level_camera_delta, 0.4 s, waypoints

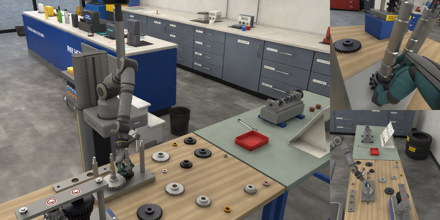R -166 857 1194, 45 85 -28, -53 1 -85, 20, tips 14 17 91, 14 61 92, 5 38 53. Base. Camera 1733, 0 41 91, 100 0 0

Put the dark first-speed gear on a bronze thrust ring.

R500506500500500500485t500504498i500494498m500500501 B500500500
